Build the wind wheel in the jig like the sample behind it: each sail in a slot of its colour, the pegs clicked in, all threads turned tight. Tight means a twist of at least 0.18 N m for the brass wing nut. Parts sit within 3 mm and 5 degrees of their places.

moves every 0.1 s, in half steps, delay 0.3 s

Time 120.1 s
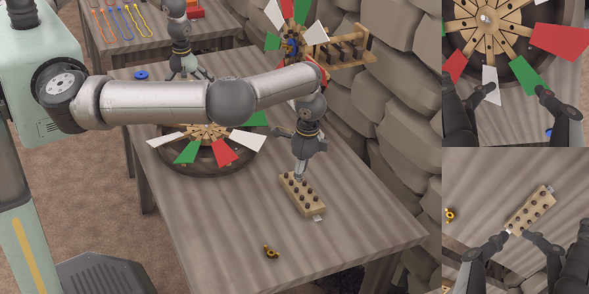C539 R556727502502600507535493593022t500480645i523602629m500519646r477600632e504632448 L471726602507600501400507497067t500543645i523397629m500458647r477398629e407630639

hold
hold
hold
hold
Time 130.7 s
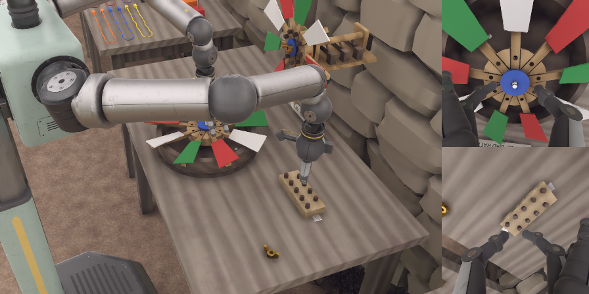C539 R563733502501600507528493596022t500479645i523602629m500519646r477600632e505635455 L485733577501600499452502588065t500542645i523397629m500459646r477398630e429633619

R508520498 L381488574498486500500e396494584
R500506498 L381490572498488500500e386498578
L381490572498488500500e377498568
R496498500 L383492572498488500500
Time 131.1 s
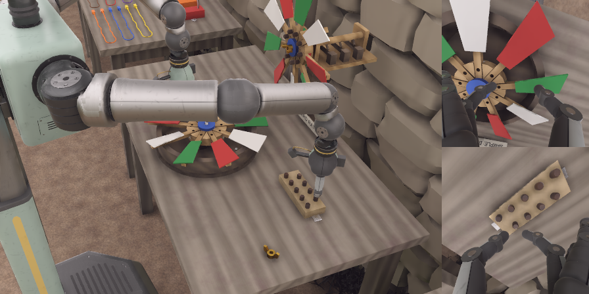C539 R570743503501600507520493598022t500479645i523602629m500519646r477600632e507643463 L462729593503600497444504583065t500542645i523397629m500459646r477398629e407630639

L383492574498486500500
L385492574498486500500
L385492572498488500500
L393492566498490500500e356524503
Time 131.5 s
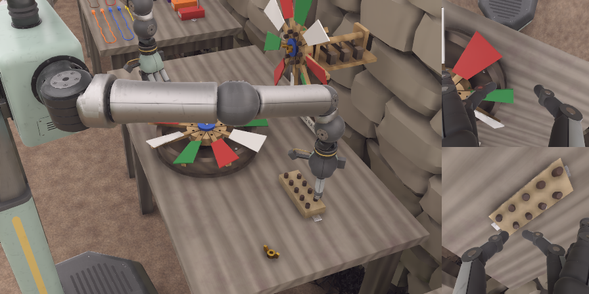C539 R570744502501600507520493598022t500479645i523602629m500519646r477600632e507644463 L436727608504600496436506577065t500542645i523397629m500459646r477398629e377631652

L417496550500490502500
L445502533500494502500
L472502517
hold
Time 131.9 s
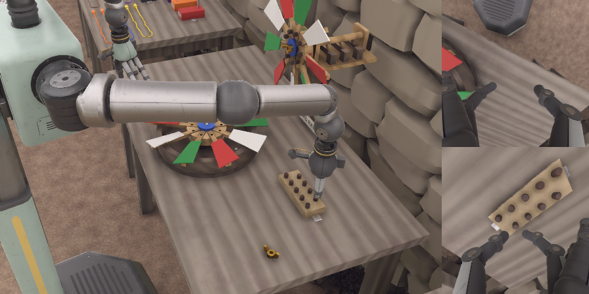C539 R569743503502600507520493598022t500479645i523602629m500519646r477600632e507644463 L416726622506600495431508572065t500542645i523397629m500459646r477398629e351635655

hold
hold
L498498498500498500500
hold
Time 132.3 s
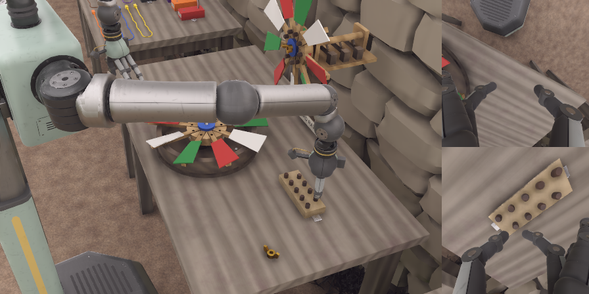C539 R570744502502600507520493598022t500479645i523602629m500519646r477600632e507644463 L411726625505600495430507571065t500542645i523397629m500459646r477398629e341638654

R498498498
R498498496
R498498496
hold
hold
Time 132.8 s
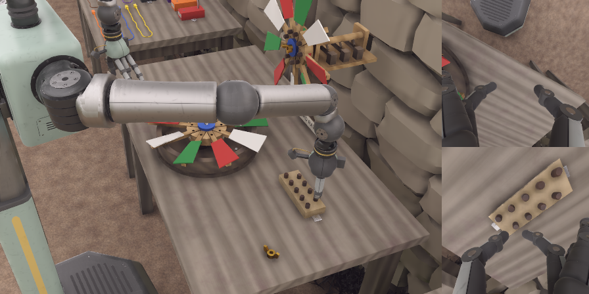C539 R570743502502600507520493598022t500479645i523602629m500519646r477600632e507644463 L411726625505600495429507570065t500542645i523397629m500459646r477398629e341638654

hold
R496518502
R496536504t500501500m500499500r500503497
R496538502t500504500m500496500
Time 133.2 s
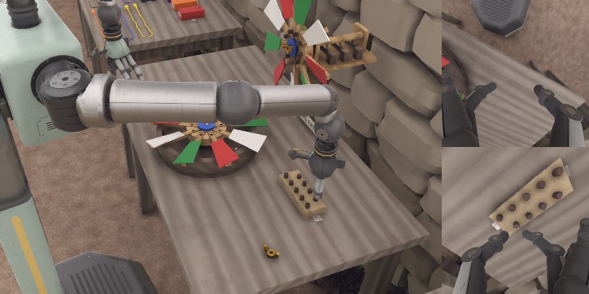C539 R570743502502600507520493598022t500479645i523602629m500519646r477600632e507644463 L411726625505600495429507570065t500542645i523397629m500459646r477398629e341638654

R498526500
R498514500t500504500m500496500
Rt500504500m500496500
Rt500504500m500496500
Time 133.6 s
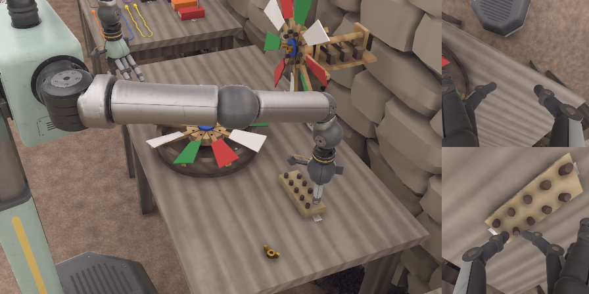C539 R569751503501600507520493598017t500482645i523602629m500516646r477599632e507648465 L411726625505600495429507570065t500542645i523397629m500459646r477398629e341638654

Rt500504500m500495500
Rt500501500m500497499
Rt500504498i500497503m500492496r500502498
Rt500507497i500494505m500488494r500498502
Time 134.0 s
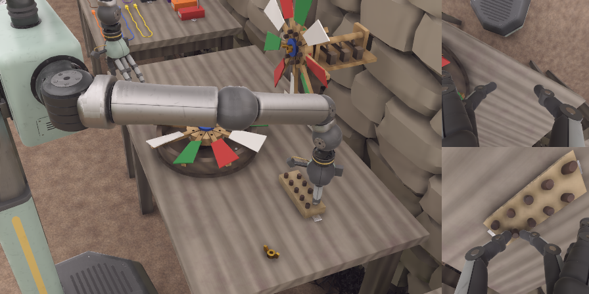C539 R569751503502600507520493598011t500485645i523602629m500514647r477599632e507649465 L411726625505600495429507570065t500542645i523397629m500459646r477398629e341638654

Rt500508497i500494505m500488495r500495504
R498496498t500508497i500494505r500494505
R498482498i500494505r500494504
R498464498i500493505r500495503
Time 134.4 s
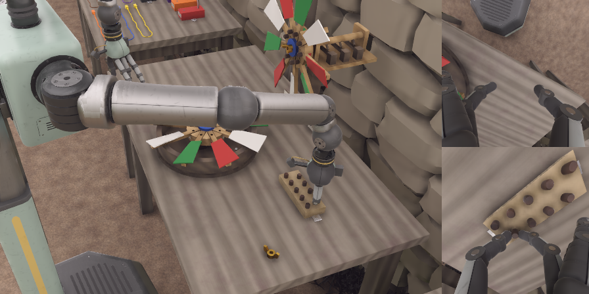C539 R569751503502600507520493598009t500485645i523598633m500512646r477596635e507649465 L411726625505600495429507570065t500542645i523397629m500459646r477398629e341638654

R496448500i500494504r500497502
R490440504
R465450533500492500500i500495503
R437462567500484500500e498468504
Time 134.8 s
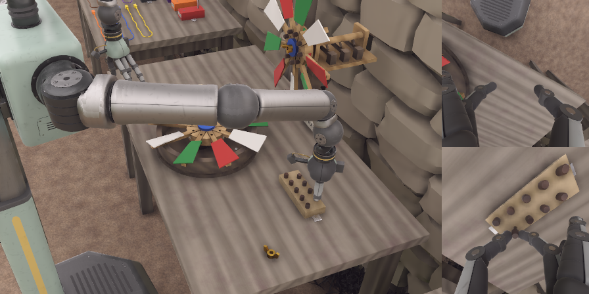C539 R569746503502600507520493598009t500486645i523591638m500512646r477587641e507647464 L411726625505600495429507570065t500542645i523397629m500459646r477398629e341638654

R420472584498482500500i500495503e500472514 L498500500
R416474588498482500500e500480522
R418478586500480500500e499486530
R416476588500480502500e499486538
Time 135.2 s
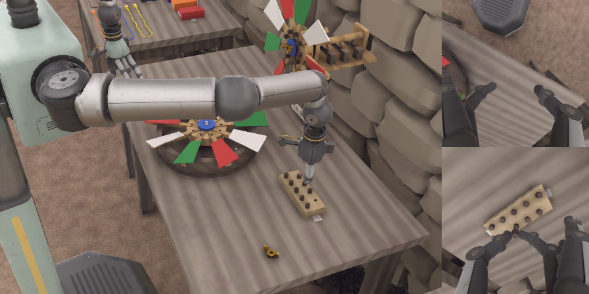C539 R560737513502600507513493599009t500486645i523586642m500512646r477586642e507639461 L411726625505600495429507570065t500542645i523397629m500459646r477398629e341638654

R416476586500480502500e499486546
R418478586500480500500e497484552
R416478586500480500500
R418476586500482500500
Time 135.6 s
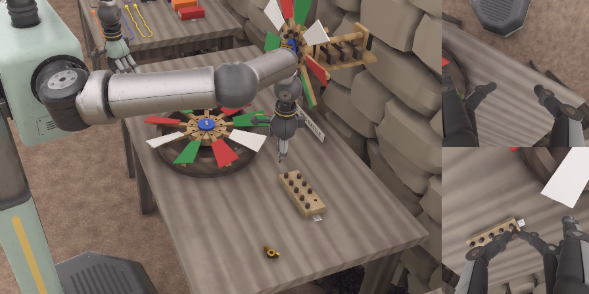C539 R540731534500600506496494600009t500486645i523584643m500512646r477586642e506634469 L411726625505600495429507570065t500542645i523397629m500459646r477398629e341638654

R418476586500482500500
R418478586500480502500
R416480586500480502500e480486578
R418484584500480500500
